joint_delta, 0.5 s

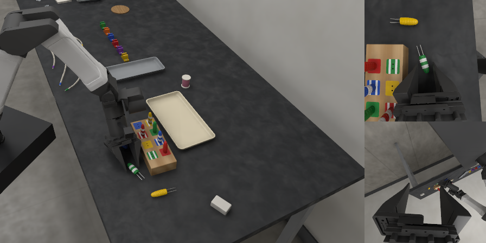R joints 30 -19 141 21 60 9, 251 -87 129, 21 69 -69, -57 66 49, 75. L joints -36 30 118 23 62 109, 438 426 16, 39 -30 -87, -61 -79 0, 37. Camera 750 -98 780, -22 69 -69, 92 38 8

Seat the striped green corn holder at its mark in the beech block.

L500501501498498500482
